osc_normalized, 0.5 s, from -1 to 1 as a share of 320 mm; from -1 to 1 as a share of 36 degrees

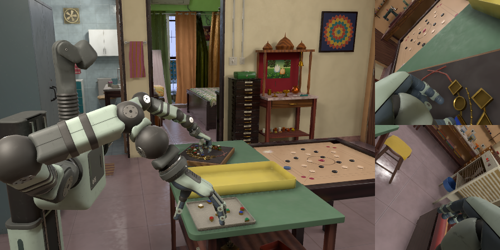R 478 -364 234, 0 1 -100, 100 0 0, 81, tips 13 -10 103, 18 89 104, 3 90 105, -11 90 102. L 505 642 61, 5 -7 -100, -89 -46 -1, 14, tips 11 -21 104, 13 -57 106, 5 -36 62, -8 -34 55. Base. Camera 487 -1018 595, -5 97 -23, 100 5 -1

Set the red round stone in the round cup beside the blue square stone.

[-0.001, 0.004, 0.002, 0.000, 0.000, 0.000, -1.00, 0.000, 0.000, 0.000, 0.000, 0.000, 0.000, 0.000, 0.000, 0.000, 0.000, 0.000, 0.000, 0.048, -0.190, 0.113, 0.018, 0.005, -0.335, 0.70, -0.001, -0.001, 0.000, 0.000, 0.000, 0.000, 0.000, 0.000, 0.000, 0.000, 0.000, 0.000, 0.000, 0.000, 0.000]
